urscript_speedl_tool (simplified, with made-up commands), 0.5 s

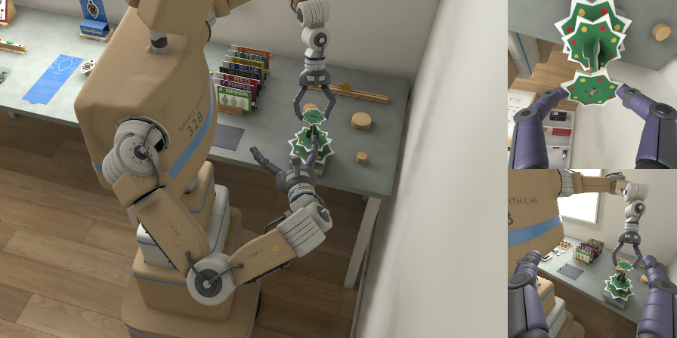R 72 903 817, -19 7 98, 98 -5 19, 126, tips 0 -74 146, 0 74 147. L 180 1090 1110, 2 91 -41, 100 0 6, 56, tips 0 37 146, 0 -36 146. Base. Camera 1293, 0 77 64, 100 0 0

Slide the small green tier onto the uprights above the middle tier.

right: speedl(in_tool([0.000, 0.000, 0.000, 0.00, 0.00, 0.00]), a=5)
right: rq_move(0)
right: set_thumb([0.000, 0.000, 0.000])
right: set_index([0.000, 0.000, 0.000])
left: speedl(in_tool([0.006, 0.006, 0.009, 0.00, 0.00, 0.00]), a=5)
left: rq_move(172)
left: set_thumb([0.000, 0.000, 0.000])
left: set_index([0.000, 0.000, 0.000])
set_base([0.000, 0.000, 0.000])
